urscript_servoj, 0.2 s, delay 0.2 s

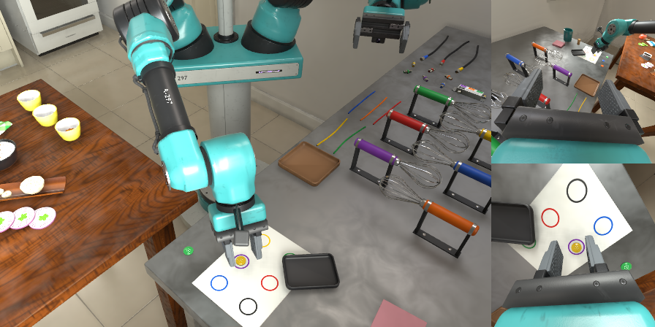R joints -5 73 41 157 -47 4, 884 -59 839, 37 7 -93, 17 -98 -1, 40. L joints 31 13 134 116 54 11, 489 315 1042, 91 -38 -18, -39 -92 -2, 94. Camera 1317 -110 1476, -72 10 -68, 13 99 0
servoj([-0.0816, 1.2772, 0.7140, 2.7478, -0.8232, 0.0621]) # right
rq_move(146) # right
servoj([0.5428, 0.2274, 2.3326, 2.0243, 0.9351, 0.1877]) # left
rq_move(0) # left

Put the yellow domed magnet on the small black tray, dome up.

servoj([-0.0758, 1.3033, 0.6727, 2.7554, -0.8353, 0.0475]) # right
rq_move(161) # right
